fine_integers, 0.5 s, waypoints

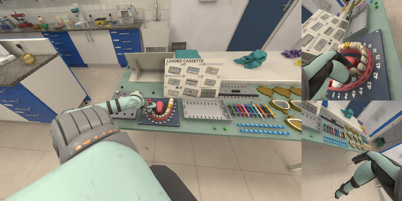R 438 -224 1041, 0 0 -100, 100 0 0, 81, tips 13 -10 103, 18 89 104, 3 90 105. L 330 414 838, 0 0 -100, -100 5 0, 7, tips 13 -26 104, 13 -55 105, 5 -38 53. Base. Head 52 45. Camera 77 65 1429, 39 55 -74, 78 -62 -5
43840,-22436,104095,-22216,-22207,40,8060,1261,-1033,10330,1783,8897,10428,339,8961,10529,33023,41394,83824,21617,-22791,63,739,1287,-2624,10438,1253,-5491,10513,525,-3754,5300,0,0,0,8992,7838

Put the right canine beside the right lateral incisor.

43891,-22436,104056,-22213,-22206,21,8060,1258,-1031,10331,1785,8896,10429,337,8961,10529,33023,41394,83024,21636,-22787,70,316,1268,-2688,10395,1310,-5370,10454,524,-3761,5300,-1,29,1,8981,7841
